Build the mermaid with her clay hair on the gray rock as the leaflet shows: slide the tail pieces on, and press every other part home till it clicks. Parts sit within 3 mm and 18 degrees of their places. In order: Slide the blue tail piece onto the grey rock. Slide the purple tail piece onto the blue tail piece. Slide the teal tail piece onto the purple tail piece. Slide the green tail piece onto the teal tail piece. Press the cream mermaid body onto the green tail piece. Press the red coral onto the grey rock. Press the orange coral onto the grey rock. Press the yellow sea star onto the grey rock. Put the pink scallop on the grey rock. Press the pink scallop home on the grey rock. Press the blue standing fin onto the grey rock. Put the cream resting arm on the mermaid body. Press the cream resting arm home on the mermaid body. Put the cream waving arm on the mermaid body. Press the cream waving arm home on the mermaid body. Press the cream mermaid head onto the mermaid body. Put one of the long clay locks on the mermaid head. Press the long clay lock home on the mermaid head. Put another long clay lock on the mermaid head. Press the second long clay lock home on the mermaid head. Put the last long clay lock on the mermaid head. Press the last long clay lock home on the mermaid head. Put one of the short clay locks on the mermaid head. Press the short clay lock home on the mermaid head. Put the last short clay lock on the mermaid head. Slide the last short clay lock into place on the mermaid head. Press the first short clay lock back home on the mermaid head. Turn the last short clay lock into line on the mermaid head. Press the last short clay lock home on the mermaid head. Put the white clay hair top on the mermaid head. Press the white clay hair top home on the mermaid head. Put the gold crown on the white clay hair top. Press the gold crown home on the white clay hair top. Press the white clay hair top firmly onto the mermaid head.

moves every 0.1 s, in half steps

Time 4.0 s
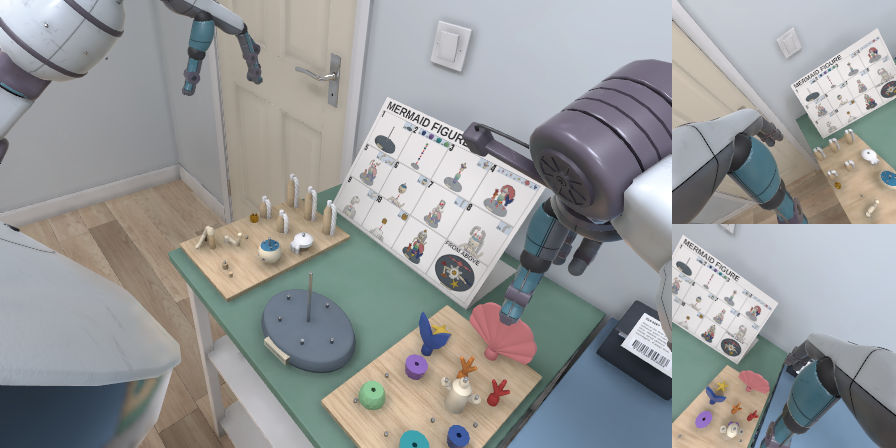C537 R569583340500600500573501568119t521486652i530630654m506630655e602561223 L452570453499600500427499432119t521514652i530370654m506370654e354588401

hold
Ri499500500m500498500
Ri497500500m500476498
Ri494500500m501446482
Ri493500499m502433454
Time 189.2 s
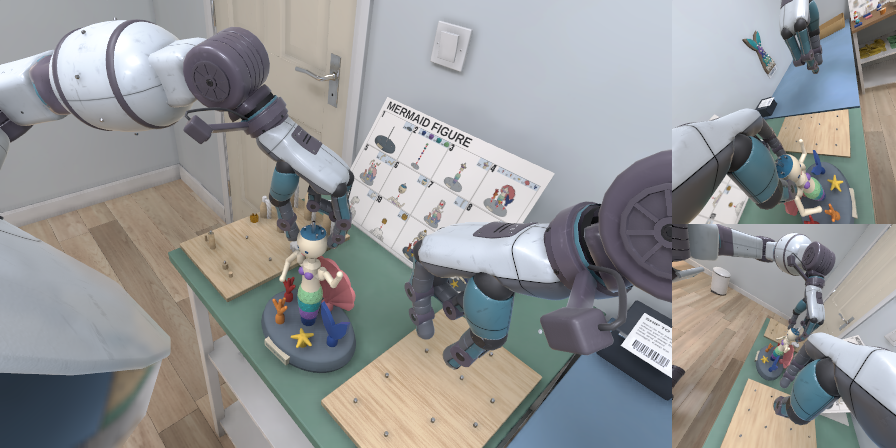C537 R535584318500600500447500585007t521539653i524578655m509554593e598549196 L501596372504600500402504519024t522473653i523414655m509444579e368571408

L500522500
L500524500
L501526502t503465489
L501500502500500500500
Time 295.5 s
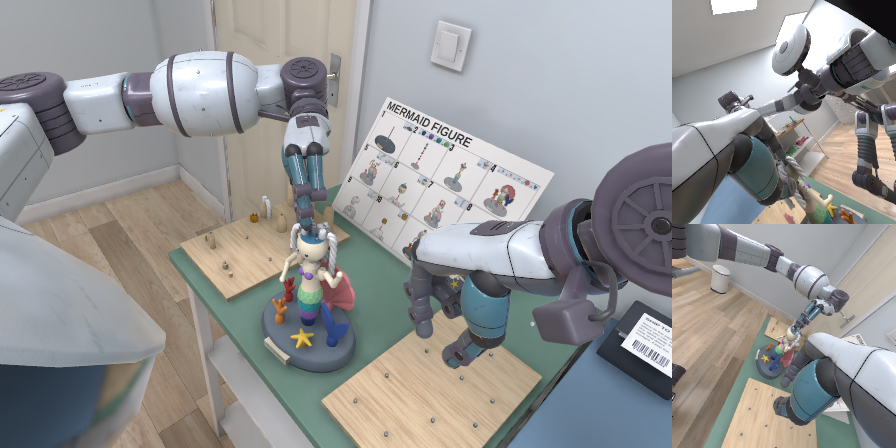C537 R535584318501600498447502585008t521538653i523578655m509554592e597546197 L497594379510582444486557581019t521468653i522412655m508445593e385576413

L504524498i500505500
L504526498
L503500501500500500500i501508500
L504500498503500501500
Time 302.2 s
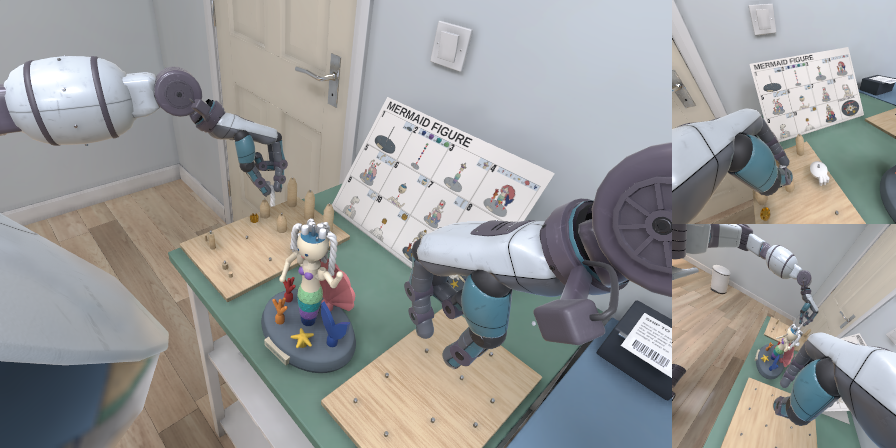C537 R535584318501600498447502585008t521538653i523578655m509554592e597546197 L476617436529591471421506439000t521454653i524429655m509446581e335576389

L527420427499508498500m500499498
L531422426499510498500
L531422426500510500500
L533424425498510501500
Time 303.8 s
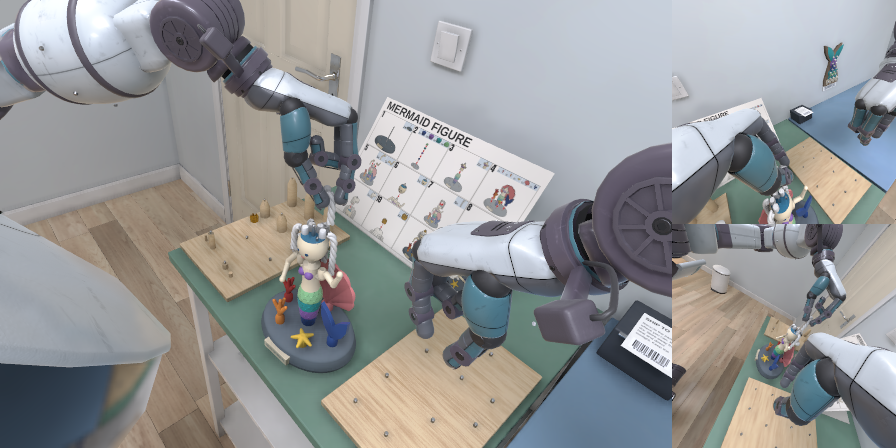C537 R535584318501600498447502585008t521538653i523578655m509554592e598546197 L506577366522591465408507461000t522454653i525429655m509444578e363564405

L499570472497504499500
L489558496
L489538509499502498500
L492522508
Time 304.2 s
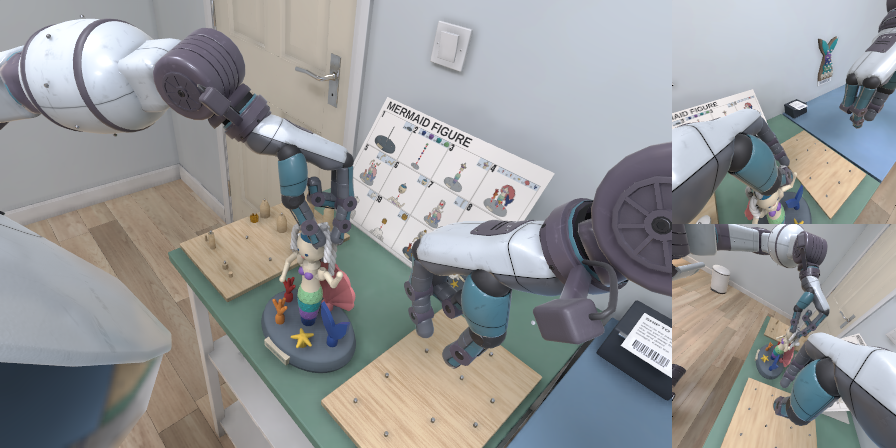C537 R535584318501600498447502585008t521538653i523578655m509554592e598547197 L505589363522591464407507463000t522454653i525429655m509444578e360568404

L498512505
hold
hold
L498500501
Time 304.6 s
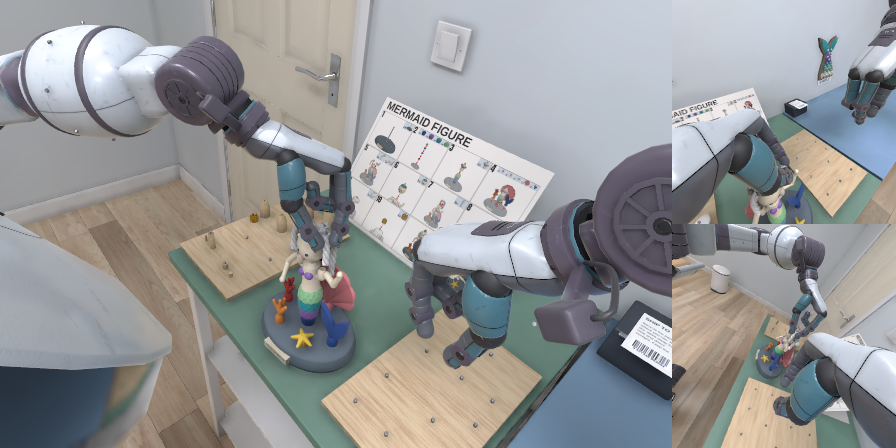C537 R535584318501600498447502585008t521538653i523578655m509554592e598547197 L505590363522591464407507463000t522454653i525429655m509444578e359569404

hold
hold
hold
hold
L497500503496502500500
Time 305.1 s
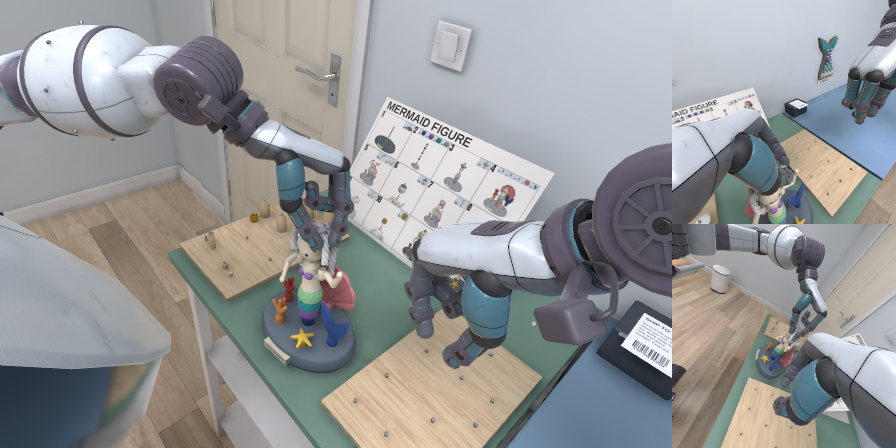C537 R535584318501600498447502585008t521538653i523578655m509554592e598547197 L504590363522591464407508463000t522454653i525429655m509444578e359569404

L494502507493504499500
L493502509490506498500
L493504509490506498500
L496506506
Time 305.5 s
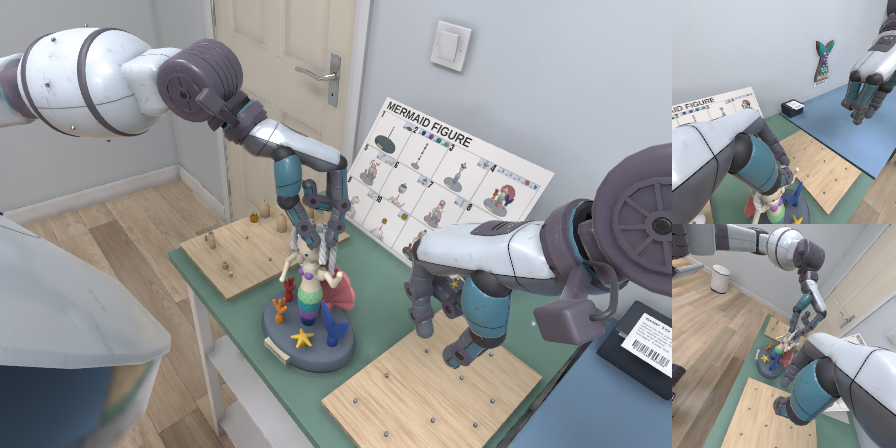C537 R535584318501600498447502585008t521538653i523578655m509554592e598547197 L503591365521588457406507466000t522454653i525429655m509444578e357570403

L499508503
L500508500
L500508500
L500508500
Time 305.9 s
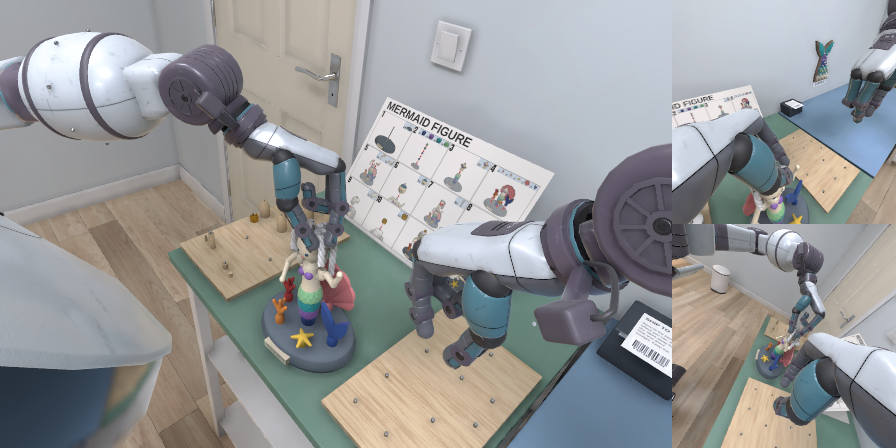C537 R535584318501600498447502585008t521538653i523578655m509554592e598547197 L503592365521588457406506466000t522454653i525429655m509444578e356571402

L500508500
L500506500
hold
hold
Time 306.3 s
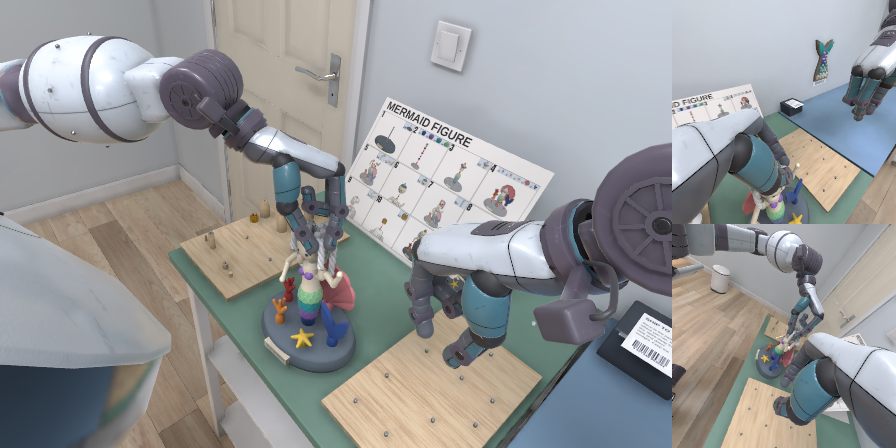C537 R535584318501600498447502585008t521538653i523578655m509554592e598547197 L503593365521588457406506466000t522454653i525429655m509444578e356571402

hold
L500498500t501495499i500505499
Lt500499500i500501500
L500498500t500501500i500499500
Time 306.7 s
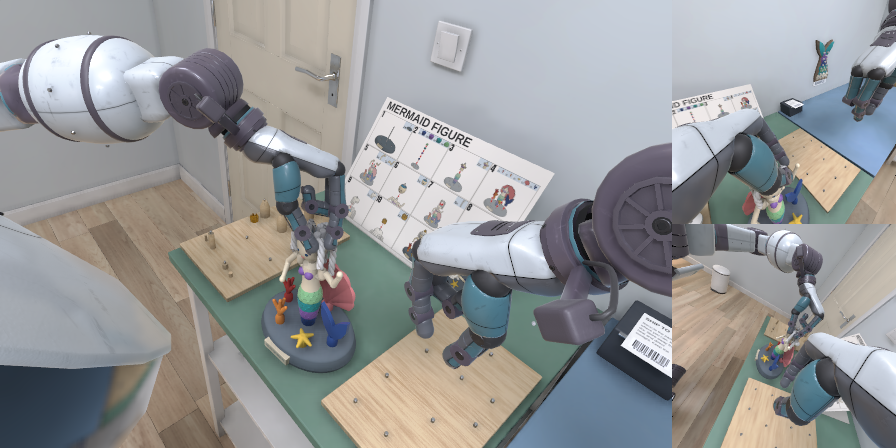C537 R535584318501600498447502585008t521538653i523578655m509554592e598547197 L503593365521588457406506466000t521455653i524428655m509444578e356571402

L500498500
L500496500t500501499i500499499
L500496500
L500492500502500504500t501505500i500495500m500500501
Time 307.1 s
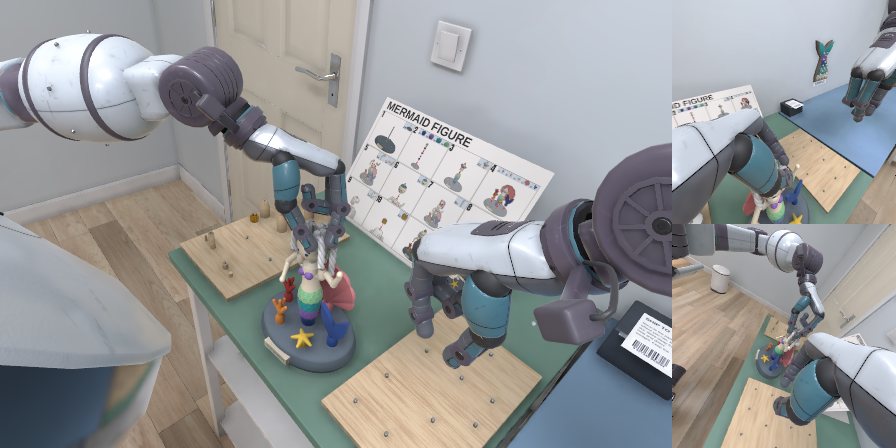C537 R535584318501600498447502585008t521538653i523578655m509554592e598547197 L503592365521588457406506466000t521456653i525427654m509444578e356571402

L503486501501502508500t501509500i499490500m500500502
L509482505507504521500t500512500i498488500m500502509
L517484510511506535500t500512500i498489500m500500507e585458535
L525488513517510549500t499511500i498490500m500500507
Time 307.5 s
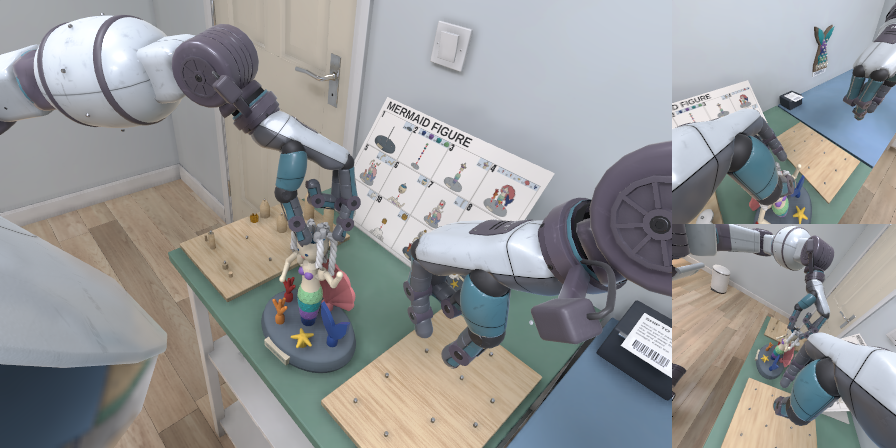C537 R534584318501600498447502585008t521538653i523578655m509554592e598547197 L504590366508591460405495469017t522468653i523415654m509445585e365567407

L530492513519512559500i499494500m500499505
L531500511521512563500m500500503
L527508508520512561500m500500503
L522512506518510551500m500500502e626448509
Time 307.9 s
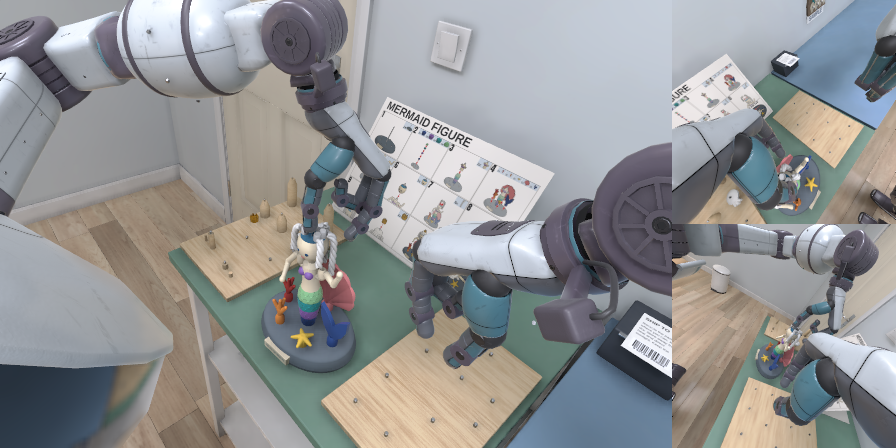C537 R535584318501600498447502585008t521538653i523578655m509554592e598546197 L508590369467590473412460474027t521474653i522409655m509445590e396555413

L517514504515508539500m500500502
L510512502511506526500m500500502
L504512500506504515500m500501502
L503506501503502507500
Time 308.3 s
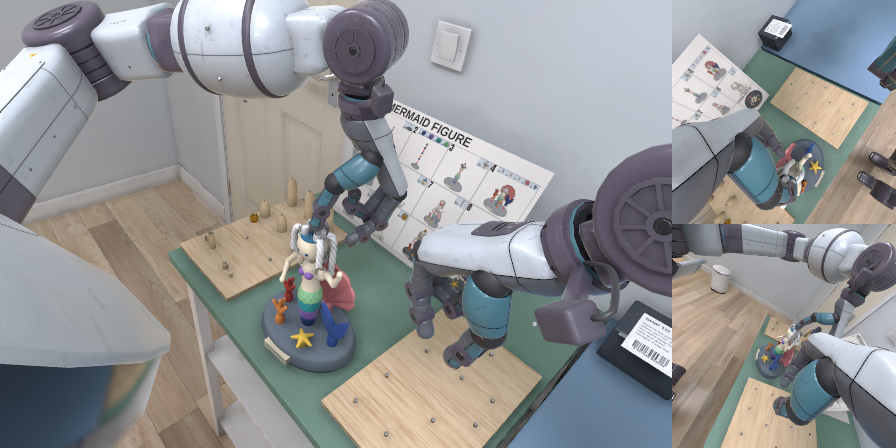C537 R535584318501600498447502585008t521538653i523578655m509554592e598546197 L509592370448583481421445474027t521475653i522409655m509445592e410550413

hold
L500500500
hold
hold
L500502500
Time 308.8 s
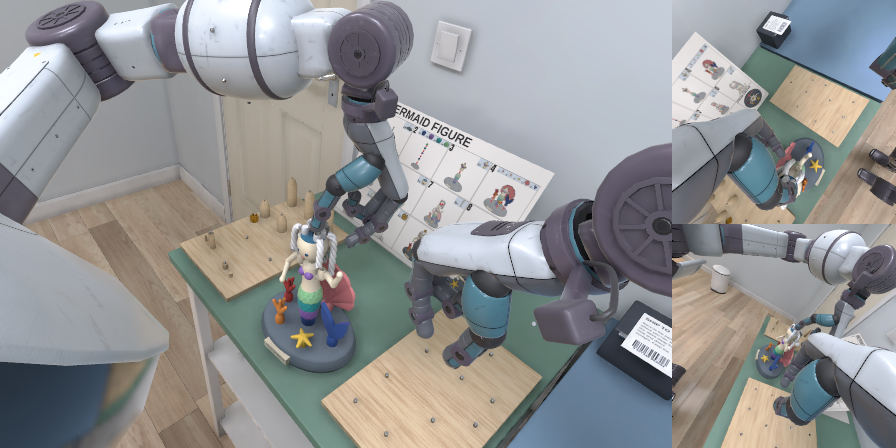C537 R535584318501600498447502585008t521538653i523578655m509554592e598546197 L509592370447583482422444473027t521475653i522409655m509446593e411549413

L500506500
L500510500
L500510500
L500510500
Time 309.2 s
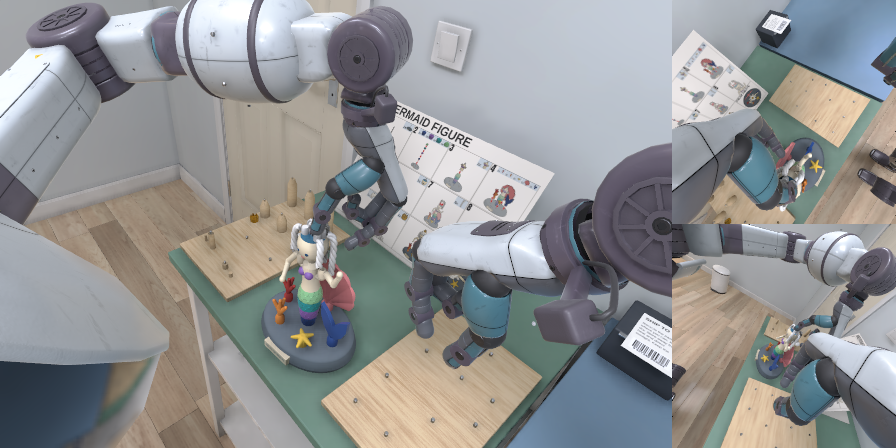C537 R535584318501600498447502585008t521538653i523578655m509554592e598546197 L509594370447583482422444473027t521475653i522409655m509446593e411550413

L500510500
L498510501t501500501
L499512503
L497516503
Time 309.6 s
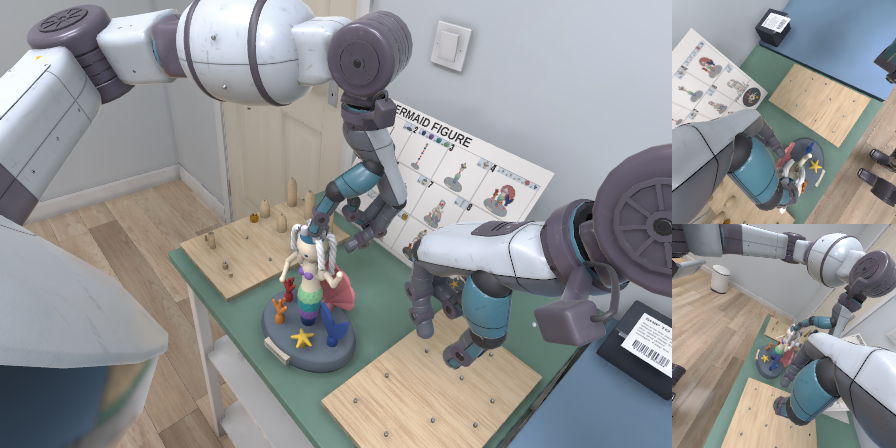C537 R535584318501600498447502585008t521538653i523578655m509554592e598546197 L509595370447583482422444473031t522479654i522409655m509446593e411551414

L499518503t500496500
L498520501t500493499
L496522502t499491499
L496524502t499488499
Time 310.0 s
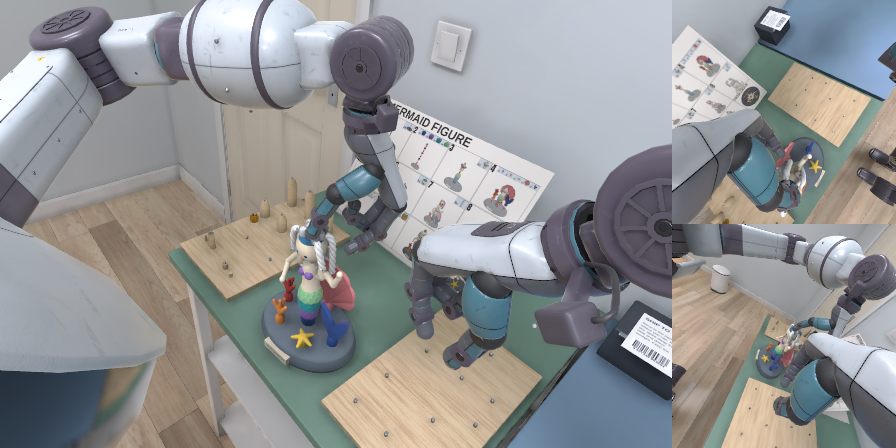C537 R535584318501600498447502585008t521538653i523578655m509554592e598546197 L509596370446582481422443474036t523483653i522409655m509446593e412552414

L499500503500500500500t498486499
L498498505501500497500t498483499
L498504505t498484499
Lt498487499
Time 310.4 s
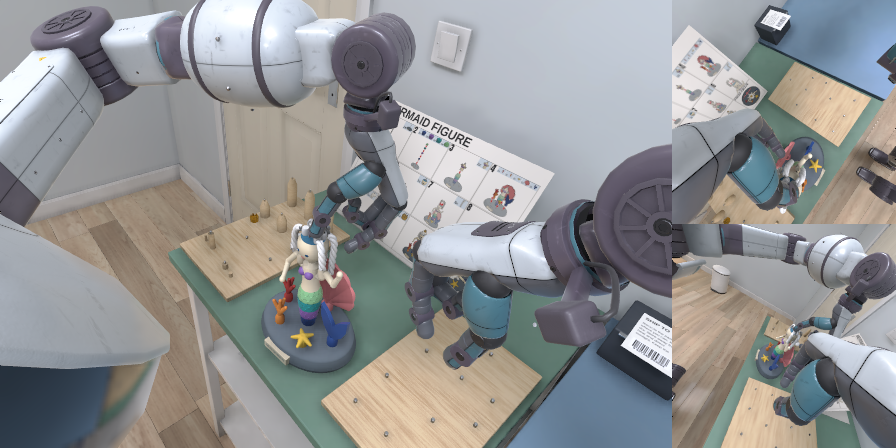C537 R535584318501600498447502585008t521538653i523578655m509554592e598546197 L509595370446582481423443473030t522477653i522409655m509446593e412551414

hold
hold
L497502503t498489498
L497496503
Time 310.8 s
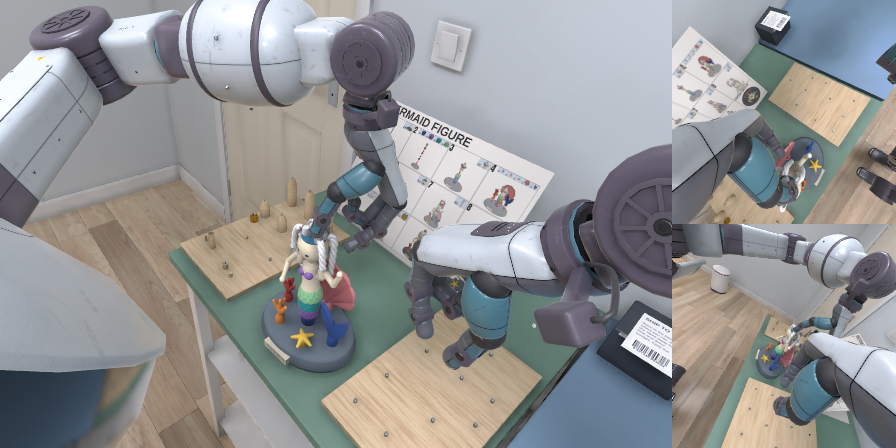C537 R535584318501600498447502585008t521538653i523578655m509554592e598546197 L509594370446582481423443473027t522474653i522409655m509446593e412551414

L497494503
L499496503t498493499
Lt499496499
L501500502t499498500
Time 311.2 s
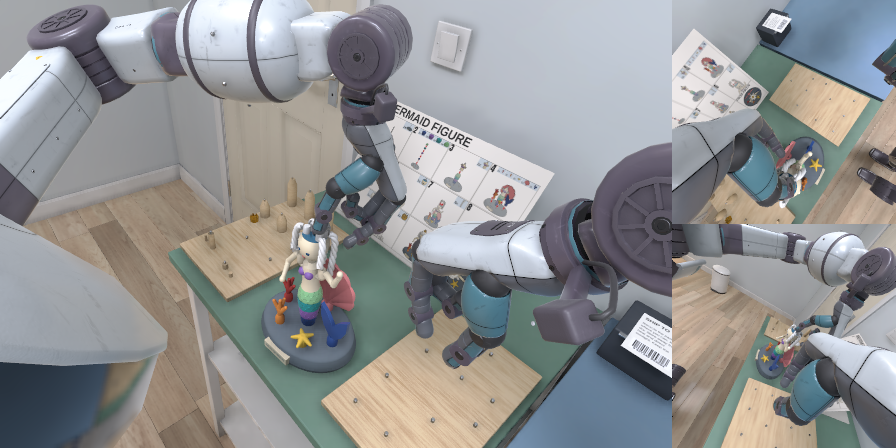C537 R535584318501600498447502585008t521538653i523578655m509554592e598546197 L509593371447582481422443473020t520468652i522409655m509446593e411551413

Lt499500500
Lt500501500
Lt500502500
Lt500503500
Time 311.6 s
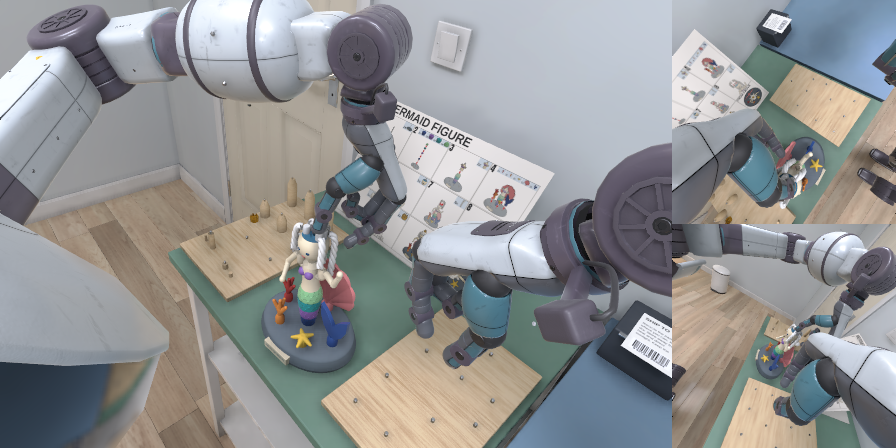C537 R535584318501600498447502585008t521538653i523578655m509554592e598546197 L509593371447583482422444473022t521470653i522409655m509446593e411551414

Lt500504501
L501498497t500504501
L500498496t500504501
L500502496t501502500
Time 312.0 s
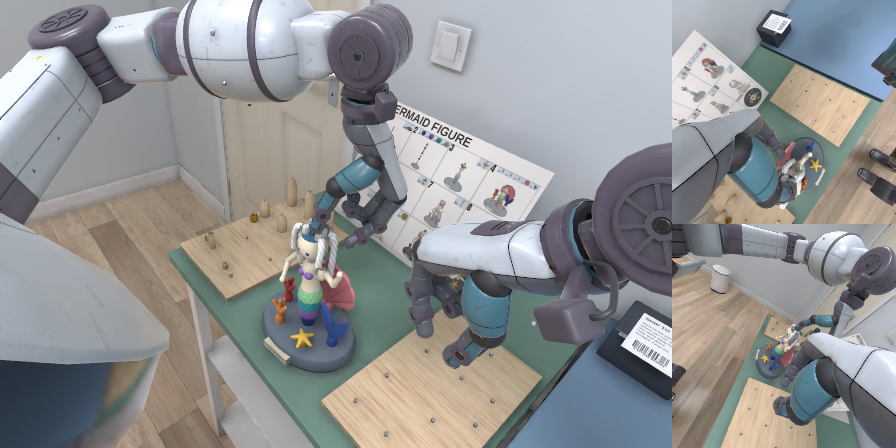C537 R535584318501600498447502585008t521538653i523578655m509554592e598546197 L509593370447583482422444473026t520474653i522409655m509446593e411551413

L501506497
L500510500
L498510501
L496510500
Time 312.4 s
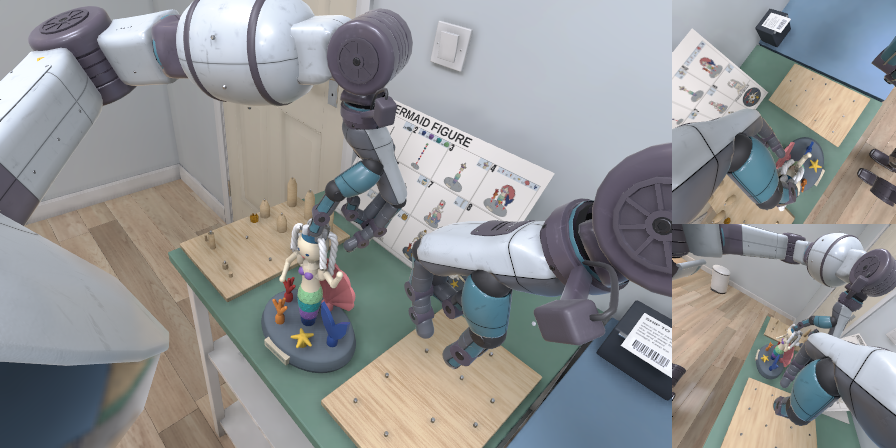C537 R535584318501600498447502585008t521538653i523578655m509554592e598546197 L509594370447583482422444473029t522476653i522409655m509446593e411551414

L496512500
L496514502
L497516503t499496500
L499518503t499494500
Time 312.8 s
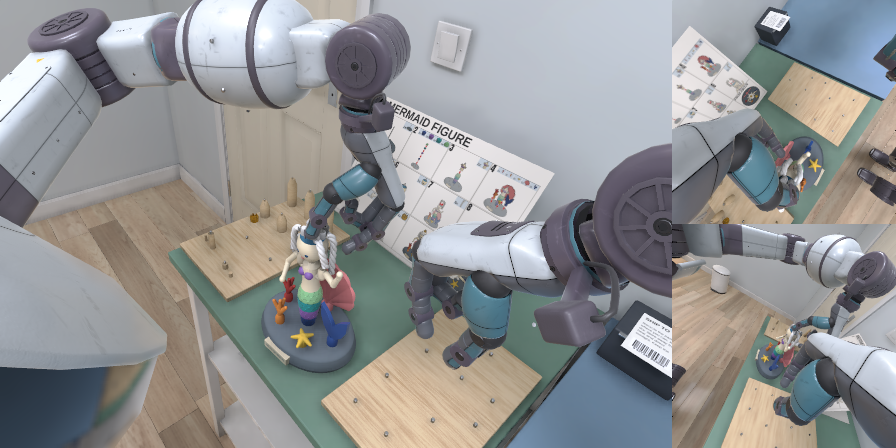C537 R535584318501600498447502585008t521538653i523578655m509554592e598546197 L508595370446582481422443473033t522480654i522409655m509446593e411552414

L499520503t499492499
L498524501t499490499
L497526503t499487499
L497528503501502497500t498484499
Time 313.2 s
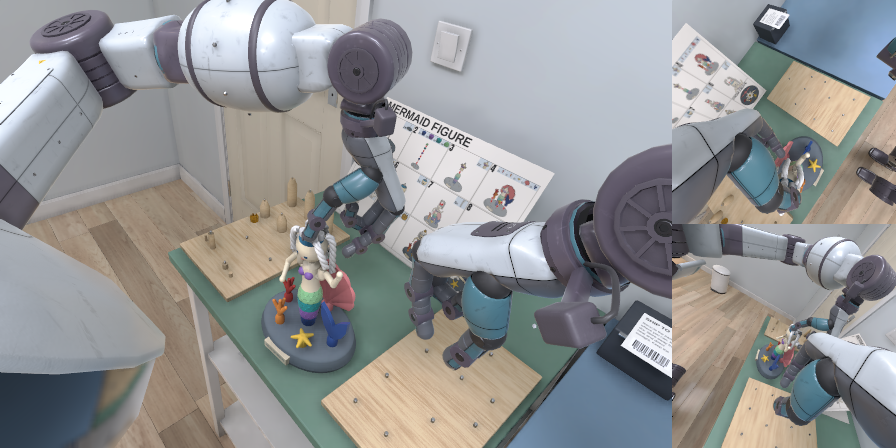C537 R535584318501600498447502585008t521538653i523578655m509554592e598546197 L509597369446582481423443473038t523485653i522409655m509446593e412553414

L497530503t497481499e487506501
L497528503t498482498
L498520505t497481498
L498522505t496480498
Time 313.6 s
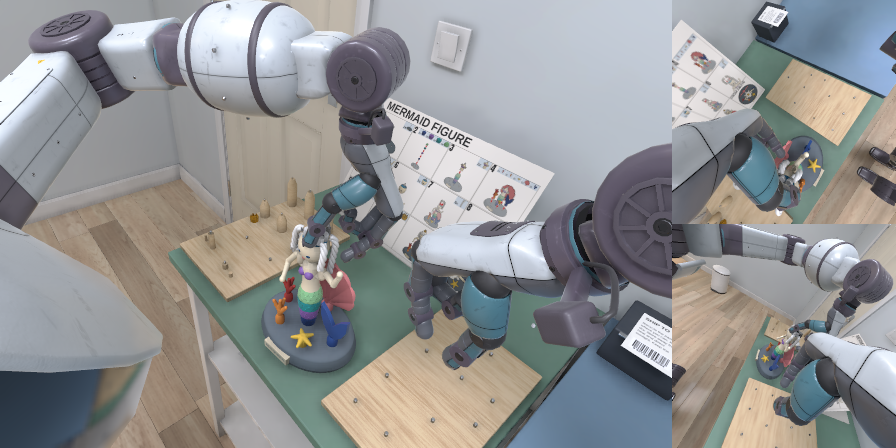C537 R534584318501600498447502585008t521538653i523578655m509554592e598546197 L508599369446582482422443473034t523482654i522409655m509446593e411553414

Lt496479497
L502502506500500500500t496477497
L501502506499500498500t496476497
Lt496478497
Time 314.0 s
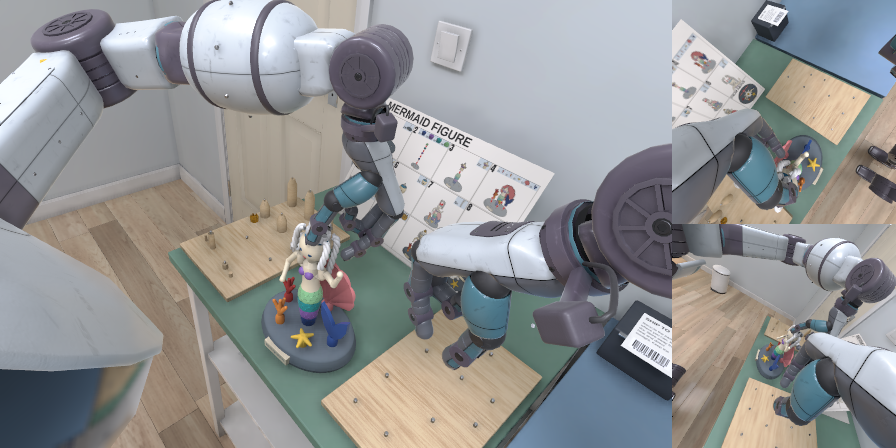C537 R535584318501600498447502585008t521538653i523578655m509554592e598546197 L508598369445581481423442473029t522476653i522409655m509446593e412552414

hold
Lt497480496
hold
L501512508
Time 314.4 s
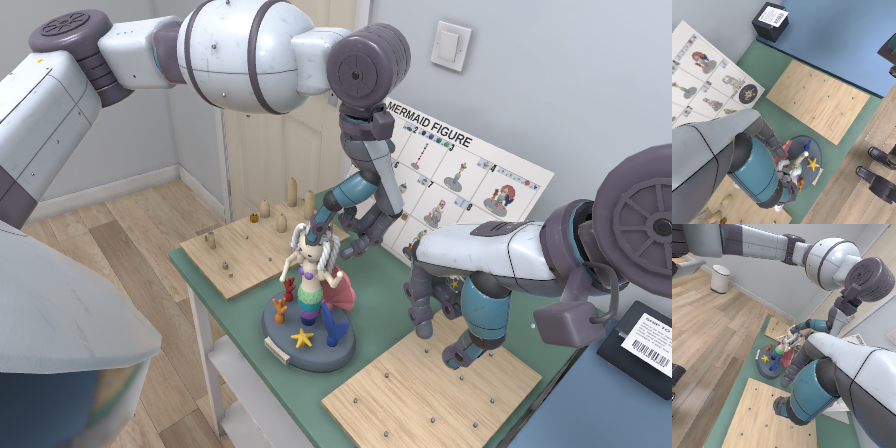C537 R534584318501600498447502585008t521538653i523578655m509554592e598546197 L508598369445582481423442474027t522475653i522409655m509446593e412552414

L501504508502502495500
L501496506
L502494506
L502496506t497485497
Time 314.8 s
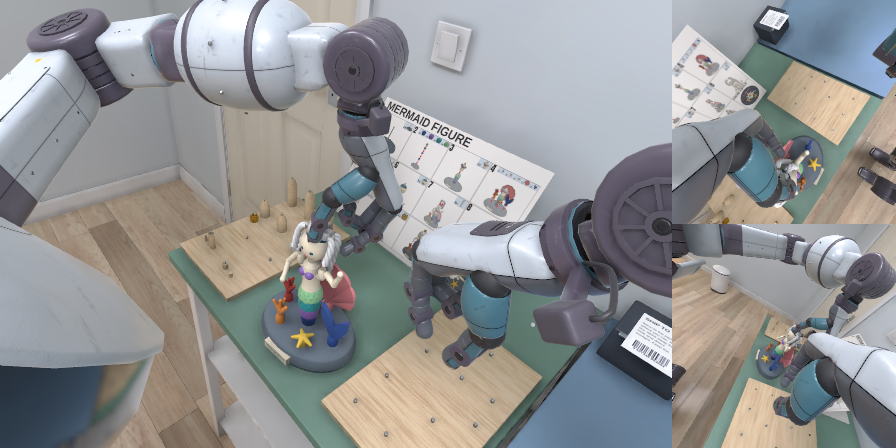C537 R535584318501600498447502585008t521538653i523578655m509554592e598546197 L508596370446583482422443473022t521470653i522409655m509446593e411552414

Lt498488497
L503502503500500500500t498490497
Lt498491498
Lt498493498i500501500
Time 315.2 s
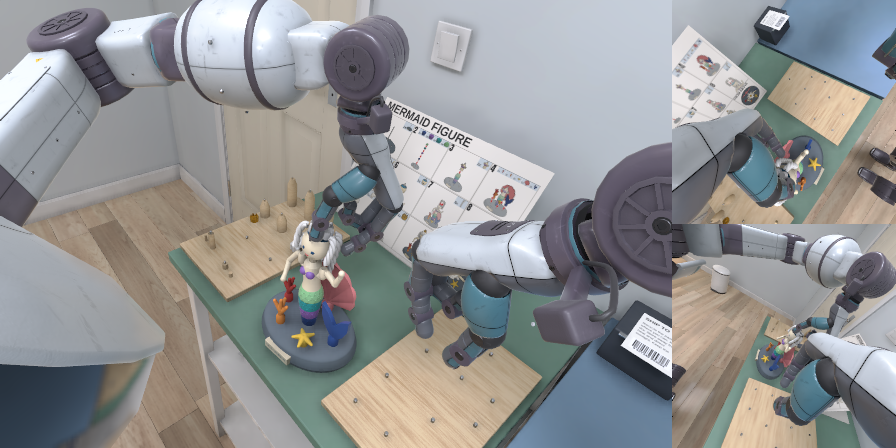C537 R535584318501600498447502585008t521538653i523578655m509554592e598546197 L508596370446582482422443473022t520469652i522408655m509446593e411552414

Lt498494498
Lt499494499i500501500
Lt499495499
Lt499496499
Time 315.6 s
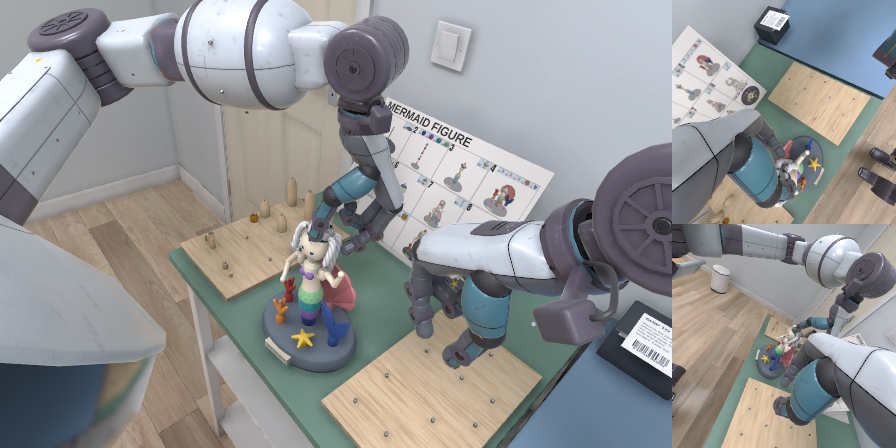C537 R535584318501600498447502585008t521538653i523578655m509554592e598546197 L508596370446583482422444473023t521470653i522409655m509446593e411552414

Lt499496499
L502500504t499497499
L502496506t499498500
L505494507t499499500
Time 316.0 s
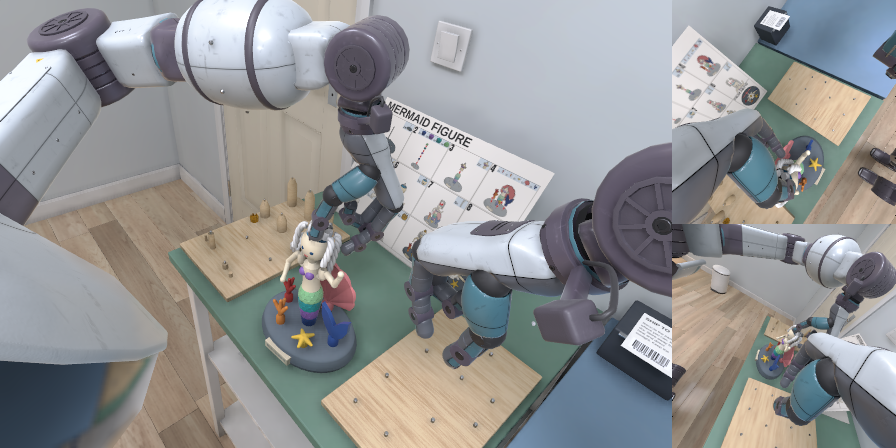C537 R535584318501600498447502585008t521538653i523578655m509554592e598546197 L508596370447583482422444473023t520471652i522409655m509446593e411552414

L508492508t500500501
L507492506t501501500
L505492507
L505492507t501500500
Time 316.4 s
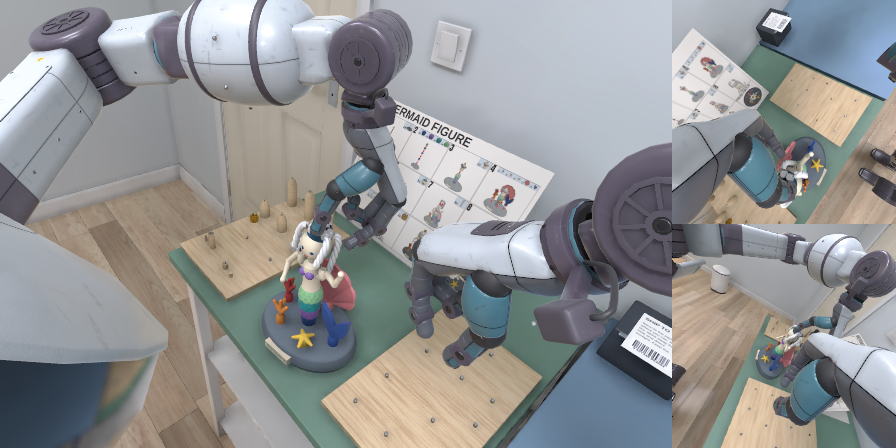C537 R535584318501600498447502585008t521538653i523578655m509554592e598546197 L509594371447583482422444473026t521473653i522409655m509446593e411552414

L505492507t501500500
L505494507
L504500505
L503506501
